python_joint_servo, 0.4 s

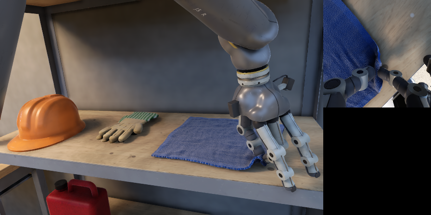R joints 18 16 -8 99 -20 63 100, 572 -261 35, 14 -15 -98, -78 -63 -1, 3, tips 0 -16 175, 30 95 177, 0 10 176, -30 95 177. Torso joints 784. Camera 57 -213 299, 90 34 -28, 33 -94 -8
arm.servo_j([0.320, 0.283, -0.135, 1.720, -0.349, 1.105, 1.743])
arm.gripper.move(0.003)
arm.move_thumb(0.000, -0.016, 0.175)
arm.move_index(0.030, 0.095, 0.177)
arm.move_middle(0.000, 0.010, 0.176)
arm.move_ring(-0.030, 0.095, 0.177)
torso.move(0.784)

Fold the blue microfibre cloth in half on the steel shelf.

arm.servo_j([0.307, 0.083, -0.105, 1.848, -0.312, 0.937, 1.619])
arm.gripper.move(0.000)
arm.move_thumb(0.000, -0.008, 0.171)
arm.move_middle(0.000, -0.002, 0.171)
